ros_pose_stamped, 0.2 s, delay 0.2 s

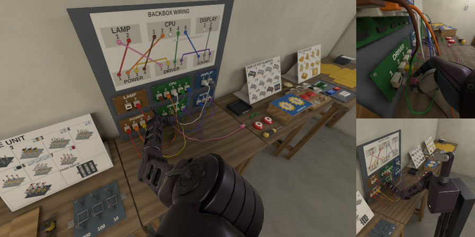R 420 -637 969, 50 -49 -71, -70 -72 0, 7, tips 8 26 105, 13 53 106, 6 37 56, -8 35 49, -18 34 45. Base. Head -65 43. Camera 86 -78 1578, 31 -66 -68, -90 -43 0
pose: {position: {x: 0.4197, y: -0.6367, z: 0.9695}, orientation: {x: 0.857, y: -0.349, z: 0.351, w: 0.142}}
gripper: {position: 0.0066}
thumb: {thumb_x: 0.0075, thumb_y: 0.0256, thumb_z: 0.1049}
index: {index_x: 0.0128, index_y: 0.0530, index_z: 0.1058}
middle: {middle_x: 0.0057, middle_y: 0.0366, middle_z: 0.0555}
ring: {ring_x: -0.0085, ring_y: 0.0348, ring_z: 0.0491}
little: {little_x: -0.0182, little_y: 0.0337, little_z: 0.0446}
base: {forward: 0.0000, left: 0.0000, turn_left: 0.000}
head: {pan: -1.131, tilt: 0.752}

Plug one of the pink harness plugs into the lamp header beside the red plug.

pose: {position: {x: 0.4228, y: -0.6395, z: 0.9706}, orientation: {x: 0.818, y: -0.427, z: 0.368, w: 0.112}}
gripper: {position: 0.0000}
thumb: {thumb_x: 0.0095, thumb_y: 0.0417, thumb_z: 0.0999}
index: {index_x: 0.0159, index_y: 0.0380, index_z: 0.1008}
middle: {middle_x: 0.0057, middle_y: 0.0376, middle_z: 0.0535}
ring: {ring_x: -0.0085, ring_y: 0.0360, ring_z: 0.0470}
little: {little_x: -0.0182, little_y: 0.0347, little_z: 0.0436}
base: {forward: -0.0001, left: -0.0001, turn_left: 0.000}
